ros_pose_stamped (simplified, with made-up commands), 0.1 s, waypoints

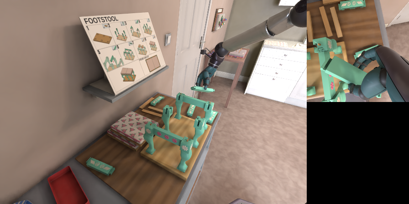R 520 -363 235, -11 68 -72, 60 -54 -60, 33, tips 15 21 124, 24 69 125, 7 70 125, -10 43 56, -22 42 51. Base. Camera 506 487 659, 30 -78 -55, -93 -36 1
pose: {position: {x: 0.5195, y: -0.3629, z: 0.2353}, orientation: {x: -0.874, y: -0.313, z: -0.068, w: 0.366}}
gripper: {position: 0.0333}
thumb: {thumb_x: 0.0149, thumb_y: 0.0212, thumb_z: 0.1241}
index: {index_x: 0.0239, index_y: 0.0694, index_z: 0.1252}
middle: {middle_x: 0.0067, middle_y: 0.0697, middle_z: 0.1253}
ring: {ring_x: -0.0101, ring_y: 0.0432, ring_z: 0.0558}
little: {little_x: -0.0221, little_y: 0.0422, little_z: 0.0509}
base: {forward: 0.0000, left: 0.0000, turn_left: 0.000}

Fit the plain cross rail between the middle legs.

pose: {position: {x: 0.5398, y: -0.3000, z: 0.2715}, orientation: {x: -0.864, y: -0.208, z: -0.084, w: 0.451}}
gripper: {position: 0.0189}
thumb: {thumb_x: 0.0159, thumb_y: 0.0381, thumb_z: 0.1201}
index: {index_x: 0.0230, index_y: 0.0627, index_z: 0.1234}
middle: {middle_x: 0.0063, middle_y: 0.0609, middle_z: 0.1223}
ring: {ring_x: -0.0102, ring_y: 0.0434, ring_z: 0.0556}
little: {little_x: -0.0214, little_y: 0.0413, little_z: 0.0507}
base: {forward: 0.0002, left: 0.0005, turn_left: 0.000}
